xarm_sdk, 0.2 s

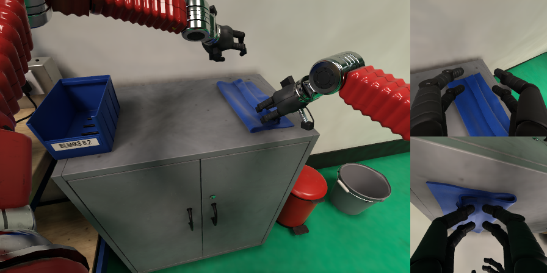R 649 156 943, 31 53 -79, -86 50 0, 12, tips 18 -14 146, 18 14 146, -18 15 147, -18 -15 146. L 762 351 1066, 85 -2 -52, 20 -91 37, 55, tips 18 35 147, 18 -35 147, -18 -35 147, -18 35 147. Camera 120 45 1294, 63 40 -66, 54 -84 0
right.set_servo_cartesian([649.5, 156.1, 943.3, 179.9, 38.1, -120.3])
right.set_gripper_position(83)
right.move_thumb(18.2, -13.9, 146.3)
right.move_index(18.4, 14.3, 146.1)
right.move_middle(-18.4, 14.5, 146.7)
right.move_ring(-18.4, -14.5, 146.2)
left.set_servo_cartesian([761.6, 350.5, 1065.6, 144.6, -50.1, 41.3])
left.set_gripper_position(368)
left.move_thumb(18.4, 35.4, 146.6)
left.move_index(18.4, -35.1, 146.6)
left.move_middle(-18.4, -35.0, 146.5)
left.move_ring(-18.4, 35.1, 146.6)

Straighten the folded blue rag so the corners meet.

right.set_servo_cartesian([653.7, 151.1, 973.6, 180.0, 38.1, -120.2])
right.set_gripper_position(86)
right.move_thumb(18.2, -14.2, 146.3)
right.move_index(18.4, 14.7, 146.2)
right.move_middle(-18.4, 14.7, 146.2)
right.move_ring(-18.4, -14.8, 146.3)
left.set_servo_cartesian([761.3, 350.8, 1065.7, 144.5, -50.1, 41.3])
left.set_gripper_position(373)
left.move_thumb(18.4, 35.9, 146.6)
left.move_index(18.4, -35.6, 146.6)
left.move_middle(-18.4, -35.4, 146.6)
left.move_ring(-18.4, 35.6, 146.6)
